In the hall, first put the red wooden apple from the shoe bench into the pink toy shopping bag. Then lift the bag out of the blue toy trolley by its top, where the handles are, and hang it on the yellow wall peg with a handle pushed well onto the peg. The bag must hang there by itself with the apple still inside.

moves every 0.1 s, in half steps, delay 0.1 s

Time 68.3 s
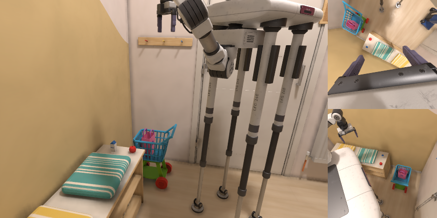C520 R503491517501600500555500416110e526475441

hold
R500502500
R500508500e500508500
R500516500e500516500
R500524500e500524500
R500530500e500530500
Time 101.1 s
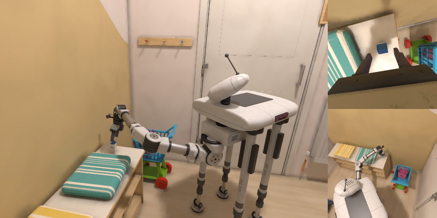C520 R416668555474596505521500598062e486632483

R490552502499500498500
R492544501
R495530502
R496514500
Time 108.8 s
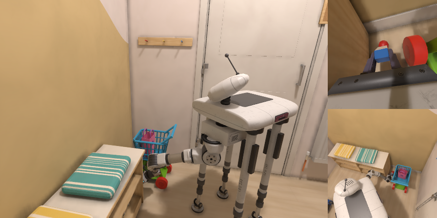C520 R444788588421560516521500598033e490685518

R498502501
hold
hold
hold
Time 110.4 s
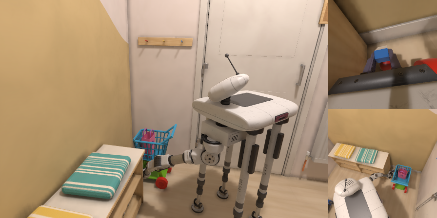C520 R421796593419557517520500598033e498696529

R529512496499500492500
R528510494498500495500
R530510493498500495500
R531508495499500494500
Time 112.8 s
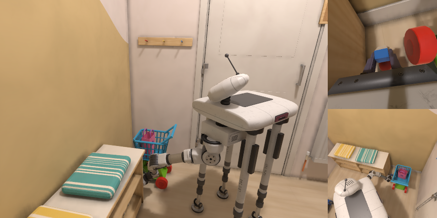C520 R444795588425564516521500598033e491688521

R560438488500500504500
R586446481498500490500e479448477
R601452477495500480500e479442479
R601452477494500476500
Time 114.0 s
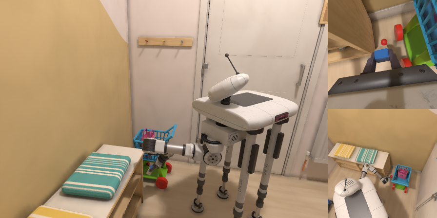C520 R480745578440579513521500598033e483649505

R516388491497500493500e514416463
R514388492499500492500e514434454
R512386492498500490500e511460442
R508386494498500490500e505486438
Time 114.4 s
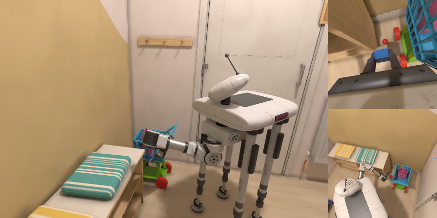C520 R483725577444582512521500598033e485632497

R506386493498500490500e510480449
R504386494498500490500e510484458
R500386496498500490500e508488464
R498388496498500490500e510482474
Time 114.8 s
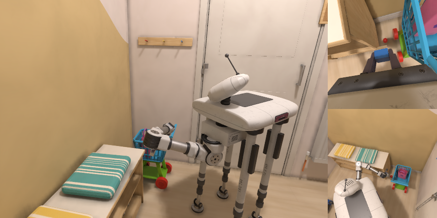C520 R485698575451587510521500598033e487628486

R491386495498498490500e513474479
R481390491497498488500e503496483
R458404484497500488500e500508480
R434422479497500488500e503504477
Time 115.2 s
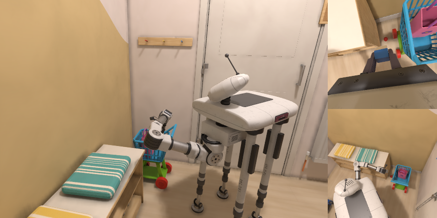C520 R483678574457590509520500598033e489625481

R412448476498500490500e505504476
R398472473499500492500
R390492470499500492500
R388502471499500494500
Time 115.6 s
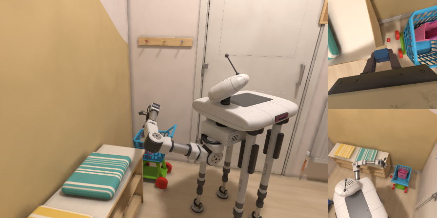C520 R463666569465593507521500598033e489627476

R390508470499500494500
R390508470498500496500
R388508471498500495500
R389506473498500495500
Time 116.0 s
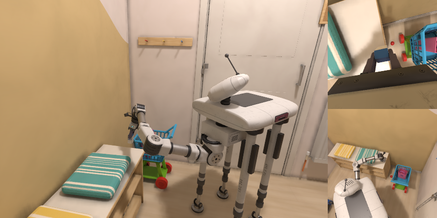C520 R441667563469595506521500598033e488630475

R392508474499498494500
R399510475500500496500
R418520480499500498500
R443532486499500498500
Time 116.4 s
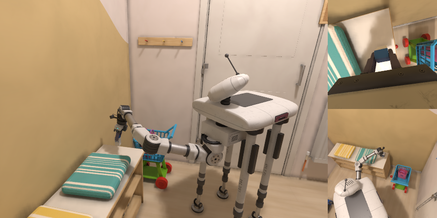C520 R419669557474597506521500598033e486633481

R469536494
R486536498
R496526500
R500516500
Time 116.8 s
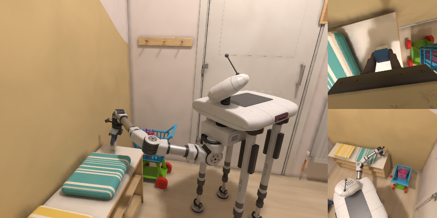C520 R413676556475597505521500598033e485636484

hold
hold
hold
R499504498
R498510496
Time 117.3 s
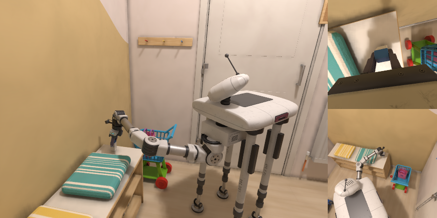C520 R413677556475597505521500598033e485637484

R498510496
R501506497500500500526
R502504499
R500502500
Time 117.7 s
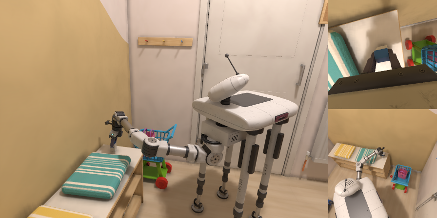C520 R413679555475597505521500598036e485638483

hold
hold
R501500502
hold
hold
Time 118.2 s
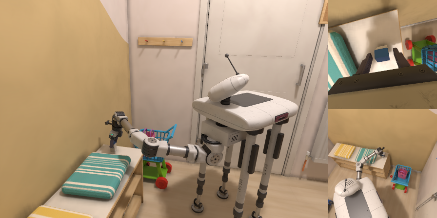C520 R413679555475597505521500598059e485638483

hold
R504478498
R508454499
R521432502
R538430507501500502520
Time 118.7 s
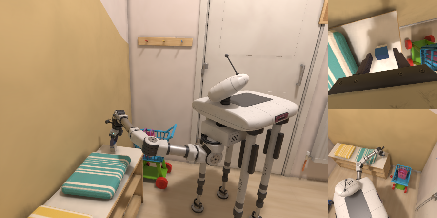C520 R414675555475597505521500598059e485636483

R566452514500500504500
R589480523501498506500
R603498528501500506500
R607500529501500506500
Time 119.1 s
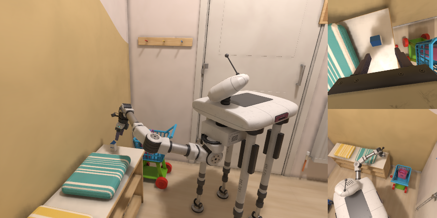C520 R424665557473596505521500598068e488630479

R608502530501500506500
R608502530502500505500
R606502531502500505500
R605502529502500505500
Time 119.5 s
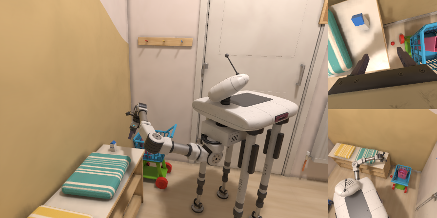C520 R448665564467594506520501598079e490627474

R606508531501500506500
R603516530501500506500
R596536529501500508500e495498522
R584556526504500509500
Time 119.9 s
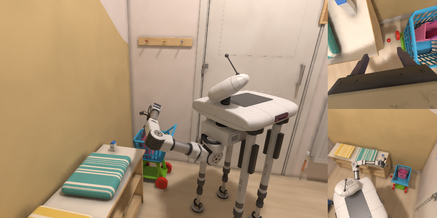C520 R470667570462592507520501598079e491622476

R562582521501500508500
R540596515501500508500
R519606509501500508500
R507610506503500507500
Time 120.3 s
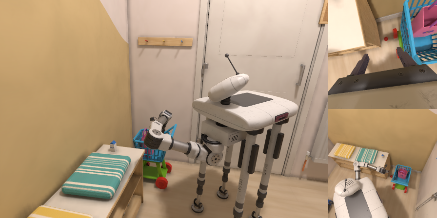C520 R483679574457590508520501598079e489625481

R500612504503500507500
R500610504501500506500
R498610505501500506500
R494610507501500506500
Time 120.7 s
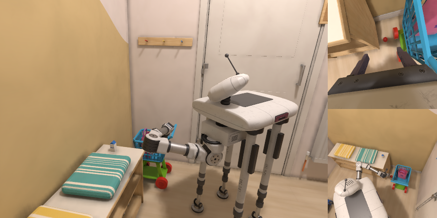C520 R484704575451587510520500598079e485634485

R492610506501500506500
R490610507501500506500
R490610507502500505500
R488610508
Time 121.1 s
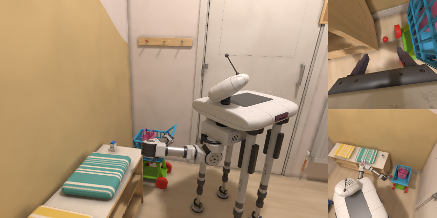C520 R483727577448585510520501598079e483647491

R485608507502500504500
R484608507e502564523
R483608510e505564526
R482608508501500502500e508564527
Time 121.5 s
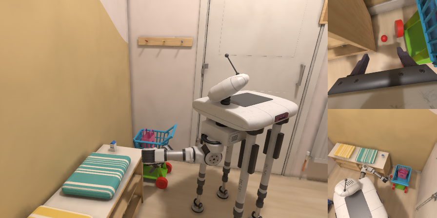C520 R481750578446583511520500598079e482662496

R478606510502502504500
R474602510
R466596511501500502500
R460590509e515552524
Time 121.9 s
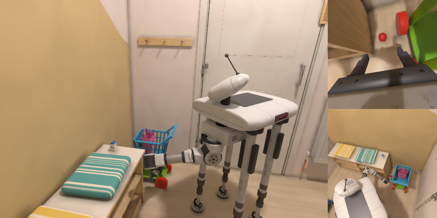C520 R476772580444582512520500598079e484675500

R453582512e515544528
R446576511e516542526
R446568511e516540521
R449560510e517536523
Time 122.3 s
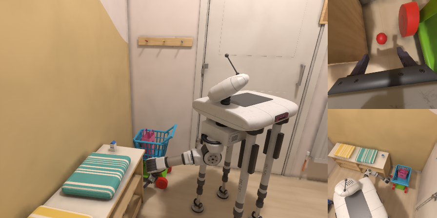C520 R467790583444582511520500598079e487685506

R460546509
R470532507
R485518505
R494508501
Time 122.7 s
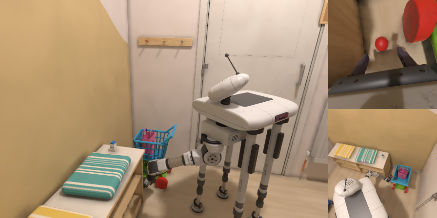C520 R458800585444582511520500598079e490691510

R498502501
hold
R500500500
hold
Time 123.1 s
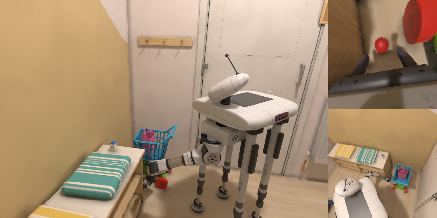C520 R457801585444582512520500598079e491692510

R497502499
R492510501
R484522503
R476532506499500498500
R472538506
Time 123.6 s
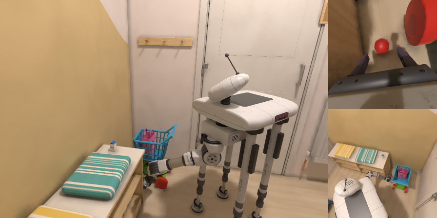C520 R455804585444582512520500598079e492694511

R472540506499500498500
R472538506499500498500
R478530505
R485520505501500497500
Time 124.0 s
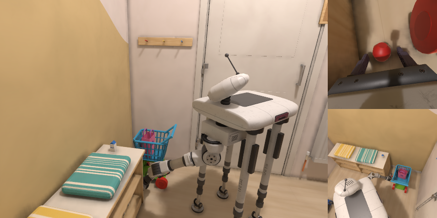C520 R450811586445583511520501598079e496699516

R492512501
R496506500
hold
R498500501
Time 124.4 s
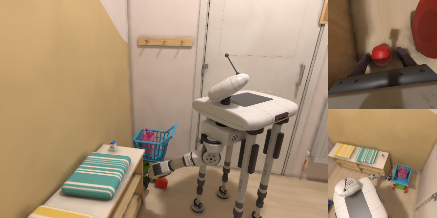C520 R447814587446584511520500598079e497701518

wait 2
R502500499500500500460
R500500500500500500460
R500500500500500500460
R500500500500500500460
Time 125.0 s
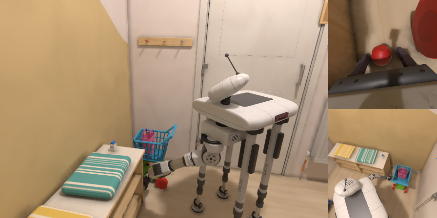C520 R447814587446584511520500598077e498701518

hold
hold
R502498499
R510484498e487482495
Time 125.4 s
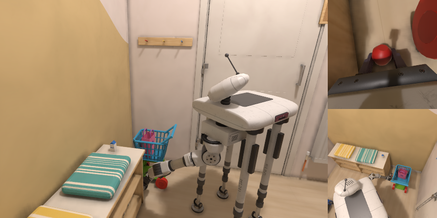C520 R447814587446584511520500598049e498701518

R520466495
R531448495
R542440492
R552428490
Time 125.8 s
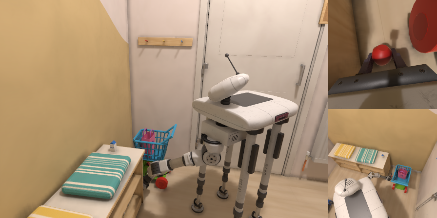C520 R451808586446583511520500598049e494696515

R562422487e470448463
R570418486e473446468
R574418484497502499500e478448475
R568412485e481448473
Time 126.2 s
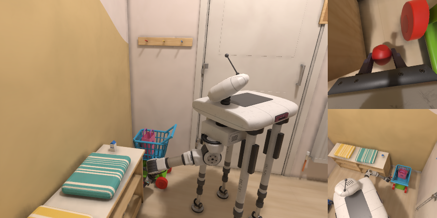C520 R464793584446583511520500598049e488686507

R560404488498500496500e482444475
R548398489e483438477
R535392491498500495500e485432476
R525388491498500495500e488430473
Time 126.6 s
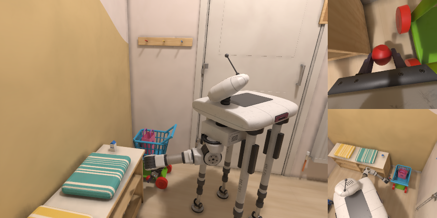C520 R475776581447584511521500598049e484675501

R518388492499500492500e491426475
R515388493499500494500
R513386494499498494500
R513386494497498493500
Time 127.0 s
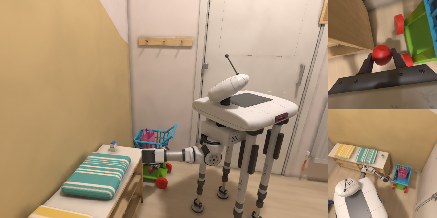C520 R480751579451587510521500598049e482660495

R513388494497500493500e504428479
R513396494499500494500e506434480
R510408493500500496500e508442479
R509430496500500496500
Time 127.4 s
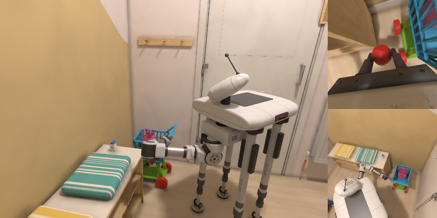C520 R483727577455589509521501598049e483646490

R505446498498500496500
R504470498
R502486499
hold
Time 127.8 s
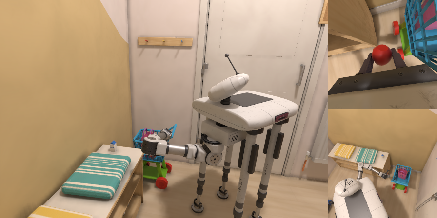C520 R484716577457590508520501598049e484639488

hold
hold
R500498500
R500488500e500488500
R500476500e500474500
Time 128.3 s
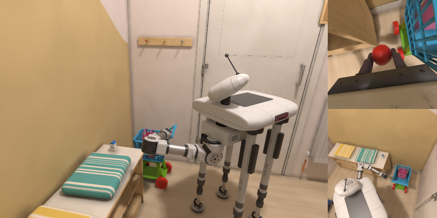C520 R484715577457590508520501598049e484639488

R500462500e500462500
R500454500e499454498
R500444500e501448497
R500446500e501450497
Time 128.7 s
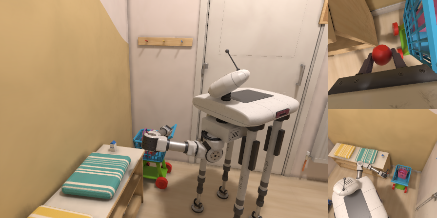C520 R484708577457590508520501598049e484632488

R500452500e501454497
R500460500e500460500
R500462500e500462500
R500464500e500462500
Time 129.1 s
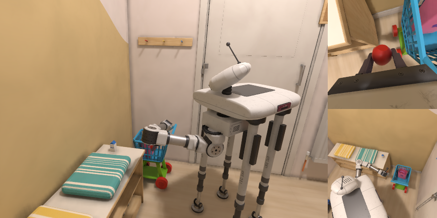C520 R484698577457590508521501598049e484622487

R500464500e500462500
R500462500e500462500
R500464500e499464498
R500464500e500464500
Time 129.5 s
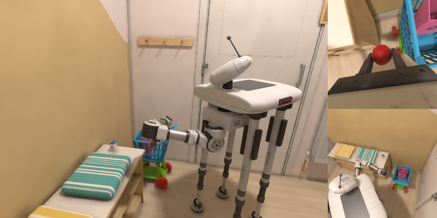C520 R484690577457590508520501598049e484614487

R500464500e500464500
R500464500e500464500
R500466500e500464500
R500466500e500466500
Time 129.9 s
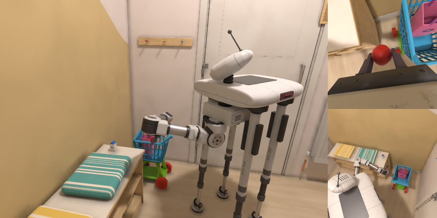C520 R484684577457590508520501598049e484607487

R500466500e500466500
R500466500e499466498
R500470500e498468501
R500482500e498476501
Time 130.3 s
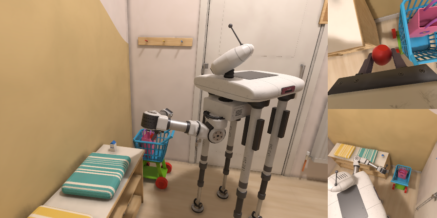C520 R484676577457590508520501598049e484600487

hold
hold
hold
hold
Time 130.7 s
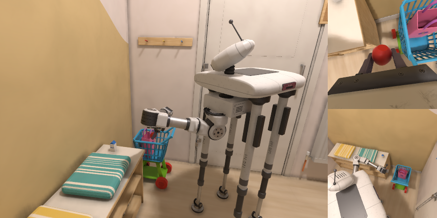C520 R484674576457590508520501598049e484597488

hold
R494500520499502494500
R487500543497504488500
R478502564494504483500
R473502578495506480500
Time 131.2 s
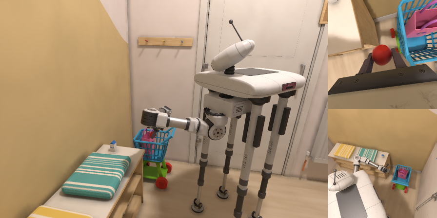C520 R483674581461592508522501598049e484598490

R470504590494508476500
R467504598495508474500
R469504602495508474500
R468504600495508474500
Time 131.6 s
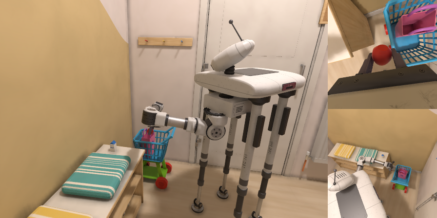C520 R478675596474596505526502597049e483603506

R469502593494508476500
R473500582495506480500
R480502564497504484500
R484502547497504488500
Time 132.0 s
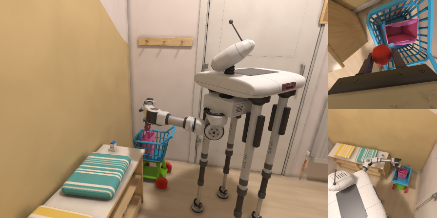C520 R471675617494600501532501595049e487609527

R490500526
R497498512499500498500
hold
R498500501
